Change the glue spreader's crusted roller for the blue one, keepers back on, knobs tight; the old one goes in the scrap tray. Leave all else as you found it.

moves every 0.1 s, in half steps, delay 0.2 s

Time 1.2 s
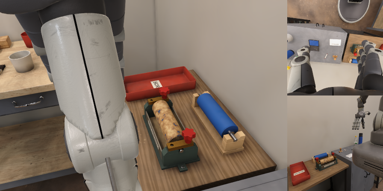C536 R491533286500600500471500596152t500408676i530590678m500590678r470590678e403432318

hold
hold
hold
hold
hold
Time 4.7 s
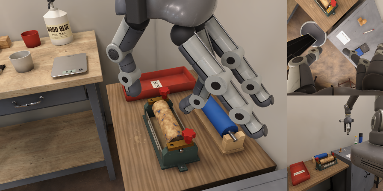C536 R505549318499600500576501435060t500449676i530624657m500532678r470624657e418434324

R516518537500584500500t500512500m500498500
R516518537500584500500t500512500e522508506
R517518535500584500500t500504499i500499500m500492498r500499500
R516518537499584497500t500501500i500500499m500499500r500500499
R517518539499586497500t500504499i500500499m500496499r500500499
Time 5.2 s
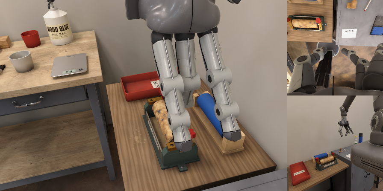C536 R510554328499600500505500400041t500464676i530624658m500529678r470624658e424436327

R517518539500588500500t500504500i500502499m500504501r500502499
R518518538500588500500i500501500r500501500
R519518536500588500500
R518518538499588497500i500499501r500499501
R517518539499588497500e520510521
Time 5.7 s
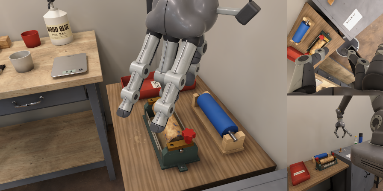C536 R515559339499600500429499430039t500468676i530625656m500530678r470625657e431439333

R515518538500588500500e523512520
R518520538500588500500e522512526
R514516531500570500500e517508539
R508510518500542500500e507504552
R503504511498526499500e500504560
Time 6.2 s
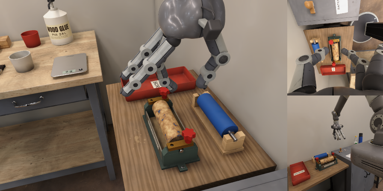C536 R519564349499600500400499502039t500468676i530625657m500530678r470625657e437442341

R502504508500524500500e500508564
R504506509500524500500e501510567
R506506510498522499500e501512567
R506504510498522499500e502516565
R504504509500522500500e503520564
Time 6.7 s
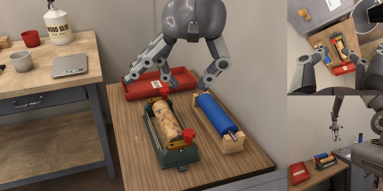C536 R520566352499600500404499527039t500468676i530625657m500530678r470625657e437444359

R504506509500524500500e502524565
R506518513500530500500e507538580
R507534516500536500500e512558599
R508540518498538499500e515574607
R507542516498538499500e513588606
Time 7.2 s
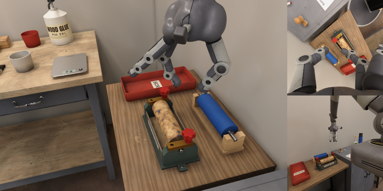C536 R522570355499600500415499552039t500468676i530625657m500530678r470625657e439454380

R506558513500532500500e519590587
R505580507501522498500e525586561
R503592502501510498500e526590552
R498592499500502500500e522598550
R498578499e516590541
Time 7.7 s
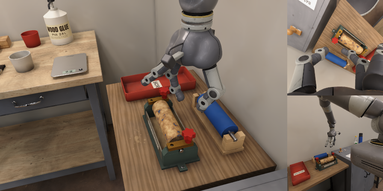C536 R524588358499600500431500572039t500468676i530625657m500530678r470625657e445479402

R498560499e508570530
R499534497e504540516
hold
hold
hold
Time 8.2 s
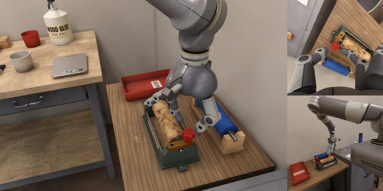C536 R524602358499600500430500572039t500468676i530625657m500530678r470625657e448495409

R501522503
R502542504
R503546502
R502538501
R500522500
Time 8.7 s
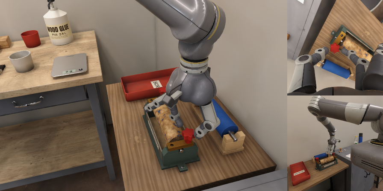C536 R524609359499600500430499572039t500468676i530625657m500530678r470625657e450499409

hold
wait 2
Rt500505500m500495500
hold
Rt500505500m500495500
Rt500505500m500495500
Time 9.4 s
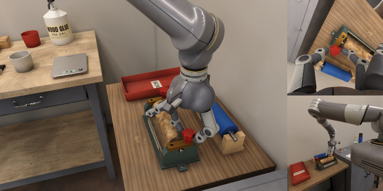C536 R524612359499600500430500572035t500470676i530625657m500528678r470625657e450501409

Rt500505499m500492498
R498500499500496500500t500515495i500497503m500476491r500497503
R498500499500486500500t500524490i500493506m500463482r500493506
R500500500500474500500t500527488i500491508m500460479r500491508
R500498500500452500500t500529488i500492506m500459479r500492506
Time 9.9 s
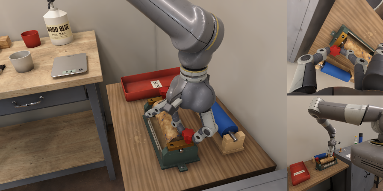C536 R524612359499600500427500568027t500474676i530622660m500524678r470622660e450500409

R500498500500430500500t500528488i500492506r500492506
R500498500500410500500i500493505r500493505
R498498499500396500500
R498498499500392500500
R498498499500390500500
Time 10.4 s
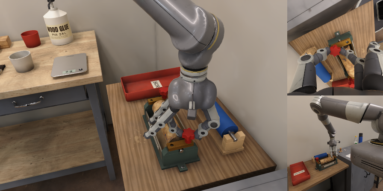C536 R524612359500600500400500503026t500474675i530607671m500523678r470607671e452491403

R498498499502390501500
R498498499502390501500
R498498499500390500500e508466461
R498498499500390500500
R498498499500392500500
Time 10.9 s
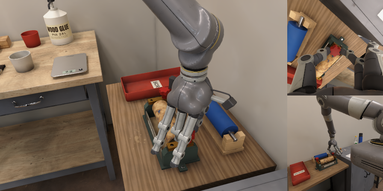C536 R524612359500600500449499414026t500474675i530606672m500523678r470606672e455480392

R498498499502392501500
R498498499502390501500
R498498499502390501500
R498498499500392500500
R498498499500392500500
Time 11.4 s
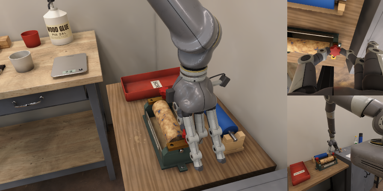C536 R524612359500600500550500413026t500474675i530606672m500523678r470606672e458471378

R498498499502390501500
R498498499501390503500
R498498499502390501500
R498498499502392501500
R498498499500392500500
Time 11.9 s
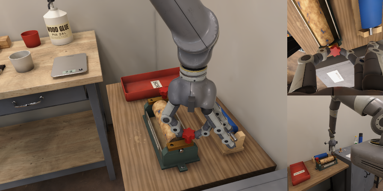C536 R524612359500600500600500501026t500474675i530606672m500524678r470606672e460467364

R498498499499390502500e506494462
R498498499499390502500
R498498499502392501500
R498498499502392501500
R500498500499390502500
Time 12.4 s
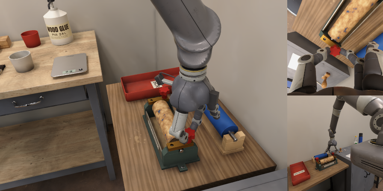C536 R524611359500600500548500588026t500474675i530606672m500524678r470606672e462465352

R500498500499390502500
R500498500500392500500
R498498499500392500500e502502464
R500498500500390500500
R500498500500390500500
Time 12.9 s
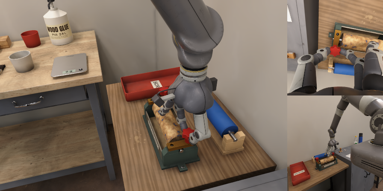C536 R524611359500600500447500585026t500474675i530606672m500524678r470606672e464466340

R500498500500398500500
R500498500500438500500
R500498500500480500500
hold
hold
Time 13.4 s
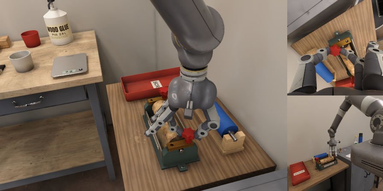C536 R524611359500600500405500530026t500474675i530606672m500524678r470606672e465468332

hold
hold
R497496501
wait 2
Rt500514495i500501499m500478492r500501499
Rt500501500i500501500m500499500r500501500
Rt500499500i500501500m500501500r500501500
R500496500500510500500t500498500m500502500
